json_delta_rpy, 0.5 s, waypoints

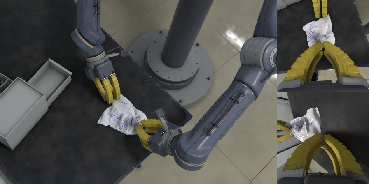R 687 129 11, 13 63 -76, -16 -75 -64, 0. L 703 276 41, -6 -70 -71, -100 9 0, 0. Camera 1103 449 1115, -40 -22 -89, -68 73 12

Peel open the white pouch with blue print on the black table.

{"right": {"position": {"x": 0.0, "y": -0.2, "z": -5.6}, "rotation": {"roll": -0.1, "pitch": 0.0, "yaw": 0.0}, "grip": 0.01}, "left": {"position": {"x": 7.7, "y": 26.8, "z": 0.2}, "rotation": {"roll": 0.1, "pitch": 0.0, "yaw": 0.0}}}
